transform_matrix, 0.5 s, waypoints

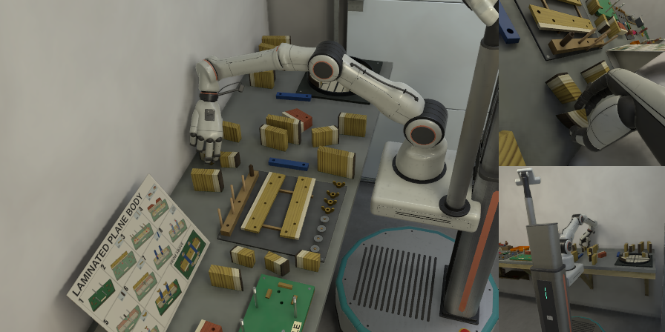R 768 91 902, 26 0 -97, -39 91 -11, 34, tips 22 40 176, 34 96 178, 9 94 178, -14 57 90, -30 56 81. Base. Camera 51 1382 2164, 30 -67 -68, -94 -32 -9
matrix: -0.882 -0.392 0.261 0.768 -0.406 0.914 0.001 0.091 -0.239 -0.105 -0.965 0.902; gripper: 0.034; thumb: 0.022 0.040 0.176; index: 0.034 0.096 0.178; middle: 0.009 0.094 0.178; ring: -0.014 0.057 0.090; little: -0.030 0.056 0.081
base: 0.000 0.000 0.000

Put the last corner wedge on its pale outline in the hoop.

matrix: -0.892 -0.369 0.261 0.762 -0.384 0.923 -0.007 0.076 -0.239 -0.106 -0.965 0.966; gripper: 0.018; thumb: 0.022 0.050 0.174; index: 0.033 0.090 0.177; middle: 0.009 0.087 0.176; ring: -0.014 0.058 0.083; little: -0.030 0.058 0.075
